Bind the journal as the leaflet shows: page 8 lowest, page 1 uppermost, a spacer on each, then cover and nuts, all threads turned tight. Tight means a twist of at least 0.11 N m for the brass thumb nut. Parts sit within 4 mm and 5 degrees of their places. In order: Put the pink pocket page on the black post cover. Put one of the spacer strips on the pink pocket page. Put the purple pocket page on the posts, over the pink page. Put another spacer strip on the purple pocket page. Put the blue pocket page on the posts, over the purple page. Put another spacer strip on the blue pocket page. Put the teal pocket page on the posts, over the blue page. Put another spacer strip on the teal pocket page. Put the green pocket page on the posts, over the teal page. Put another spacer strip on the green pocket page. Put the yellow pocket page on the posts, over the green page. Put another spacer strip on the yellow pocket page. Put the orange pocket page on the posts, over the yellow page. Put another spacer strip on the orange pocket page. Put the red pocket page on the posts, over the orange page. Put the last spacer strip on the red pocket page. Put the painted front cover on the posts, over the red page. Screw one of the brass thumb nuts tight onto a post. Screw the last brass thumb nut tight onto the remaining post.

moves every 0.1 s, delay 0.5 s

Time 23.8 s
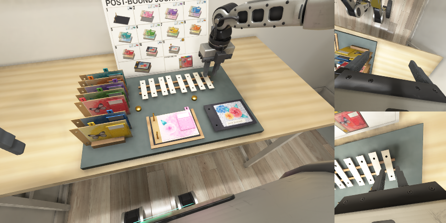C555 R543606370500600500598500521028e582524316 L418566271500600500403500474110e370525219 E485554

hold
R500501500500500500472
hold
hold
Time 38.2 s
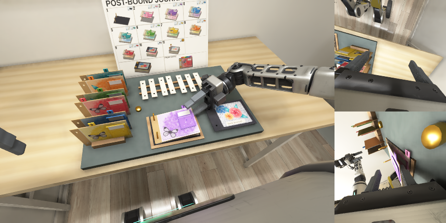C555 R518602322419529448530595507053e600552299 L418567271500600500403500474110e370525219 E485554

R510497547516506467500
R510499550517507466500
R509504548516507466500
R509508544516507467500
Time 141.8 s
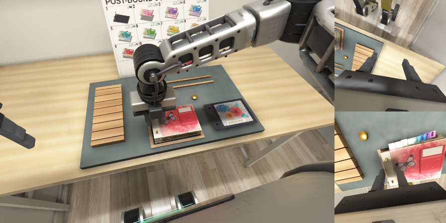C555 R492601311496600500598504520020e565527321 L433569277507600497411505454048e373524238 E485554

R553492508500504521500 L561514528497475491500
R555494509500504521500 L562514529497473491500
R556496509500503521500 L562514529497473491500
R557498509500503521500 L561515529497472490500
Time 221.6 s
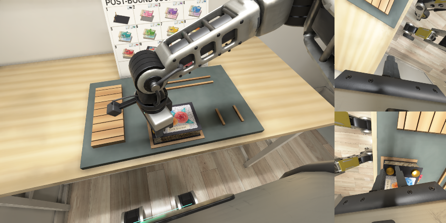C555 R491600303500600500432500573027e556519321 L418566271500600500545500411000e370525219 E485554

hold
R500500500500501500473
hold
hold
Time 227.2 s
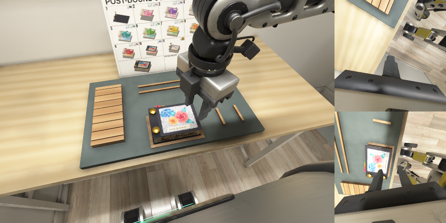C555 R517575303500600500555500417040e588510311 L418565271500600500545500411000e370525219 E485554

hold
hold
hold
hold
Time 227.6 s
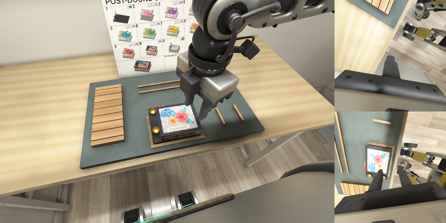C555 R517575303500600500555500417040e588510311 L418565271500600500545500411000e370525219 E485554

done
